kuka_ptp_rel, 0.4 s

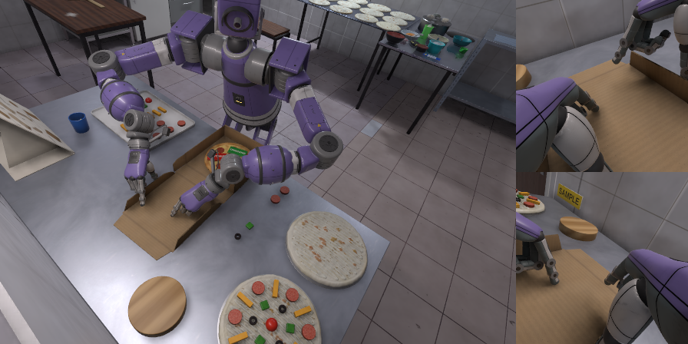R joints 101 49 -89 112 38 -46 71, 552 -70 47, 10 29 -95, 96 24 17, 74, tips 9 -16 121, 15 102 125, 6 43 74, -10 41 66. L joints 95 47 -84 105 62 -43 49, 523 50 14, -14 -35 -93, -93 37 0, 71, tips 15 13 122, 15 -103 124, 6 -43 74, -10 -40 66. Torso joints 406. Base. Camera 959 381 759, -67 -18 -72, -38 92 12

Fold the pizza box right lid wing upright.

R: PTP_REL {A1 -2.84, A2 -3.43, A3 0.20, A4 -2.75, A5 -3.71, A6 0.09, A7 1.69}
R: GRIP(57.0)
R: SET_thumb({thumb_x 4.6, thumb_y 2.8, thumb_z 1.6})
L: GRIP(56.8)
